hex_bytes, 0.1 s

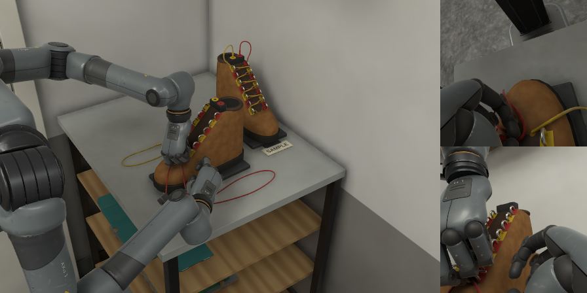R -61 870 1093, -29 46 84, 62 -58 53, 3, tips 18 33 107, 25 60 109, 6 44 75, -13 40 67. L -100 857 1147, 30 88 37, 38 -47 80, 0, tips 17 -38 107, 24 -52 109, 6 -45 64, -13 -42 57. Base. Camera 951, 0 58 81, 100 0 0

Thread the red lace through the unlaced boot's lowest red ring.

8008008007EB80880AF828008008008008008008008008008008008007E57EE7F97FC7B07B9FFF800800800800800800800800800800800800800800800
